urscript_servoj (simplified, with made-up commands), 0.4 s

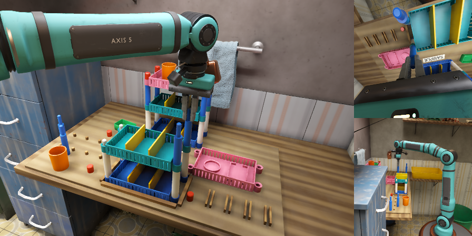R joints 23 1 89 0 90 -37, 621 -241 255, 1 0 -100, -24 97 0, 11. Camera 111 -514 563, 75 46 -48, 55 -84 5
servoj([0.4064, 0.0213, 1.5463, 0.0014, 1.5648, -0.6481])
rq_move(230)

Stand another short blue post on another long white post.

servoj([0.4073, 0.0203, 1.5505, 0.0016, 1.5620, -0.6490])
rq_move(195)
